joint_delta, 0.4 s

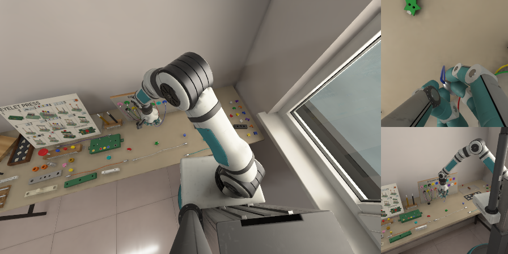R joints -45 37 101 -3 39 41, 459 390 107, 6 1 -100, 99 11 6, 24, tips 0 28 100, 15 -5 146, 11 12 146, -11 13 146, -15 -5 147. Torso joints 709. Base. Camera 7 184 837, 48 -4 -88, -8 -100 0

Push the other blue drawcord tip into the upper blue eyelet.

R526461402519639436485t500500501i500499501m487499495r513499495l500500500 B500500500
